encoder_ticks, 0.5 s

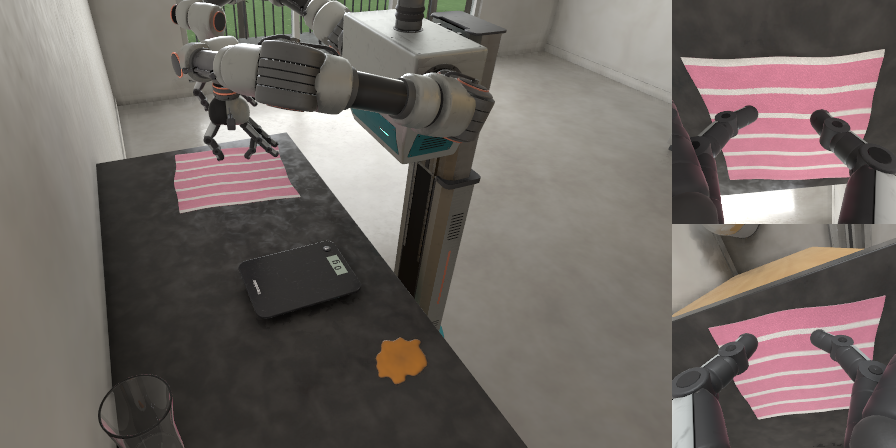R joints -49 114 49 114 -77 81 55, 438 -351 133, 0 0 -100, -97 24 0, 47, tips 0 -33 145, 23 102 130, 0 31 147, -23 102 130. L joints 109 6 -106 87 -70 77 63, 466 -56 131, 0 0 -100, 97 -24 0, 46, tips 0 33 145, 23 -98 133, 0 -31 147, -23 -100 132. Torso joints 716. Base. Camera 661 973 699, -33 -72 -60, -92 40 3
1488,3344,2601,3347,1170,2969,2678,47,0,-33,145,23,102,130,0,31,147,-23,102,130,3288,2112,837,3042,1254,2927,2760,46,0,33,145,23,-98,133,0,-31,147,-23,-100,132,716,0,0,2048

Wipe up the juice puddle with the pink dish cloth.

1508,3336,2553,3375,1155,2940,2601,47,0,-33,145,23,103,129,0,32,147,-23,103,129,3282,2070,825,3030,1254,2904,2876,47,0,33,145,23,-102,129,0,-31,147,-23,-104,127,717,0,0,2048
